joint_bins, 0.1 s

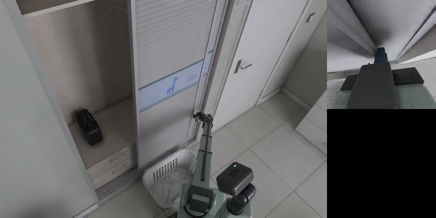R joints 95 72 174 174 52 -47 -78, 98 -921 590, 54 -55 -64, -71 -70 0, 0. Camera 244 571 2418, 6 -64 -77, -99 -16 5

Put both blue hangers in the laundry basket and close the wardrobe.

125 127 123 123 128 131 129 3
